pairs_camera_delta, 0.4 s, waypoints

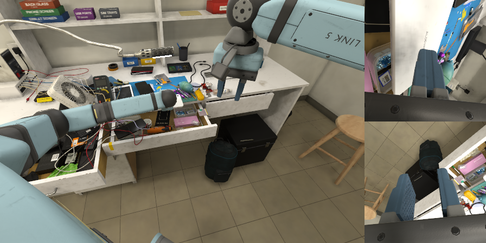R 118 -75 412, 0 73 69, -93 -25 26, 32. L -88 -104 847, -16 -7 98, -12 -99 -9, 0. Camera 555, 0 -73 -69

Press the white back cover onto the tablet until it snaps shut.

R: position x=+0 y=+0 z=+0 | L: position x=-7 y=-21 z=+23 rotation rx=-31.3 ry=+4.7 rz=-5.0
